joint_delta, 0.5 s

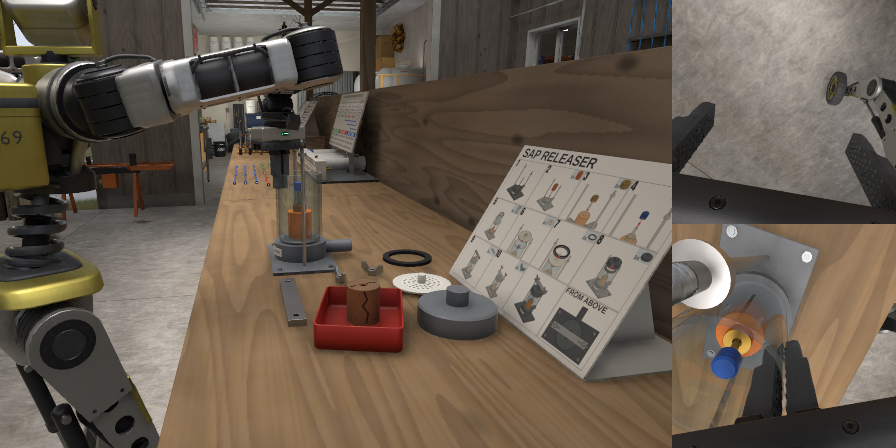R joints 106 38 -102 107 -79 85 -19, 418 -136 182, -1 0 -100, -100 7 1, 6. L joints 63 132 -60 111 109 -92 -16, 160 553 252, 0 0 -100, 0 -100 0, 110. Torso joints 449. Base. Camera -244 -986 342, 68 70 -23, 71 -70 -1

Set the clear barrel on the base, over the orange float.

R493502496506488491504515 B500500500
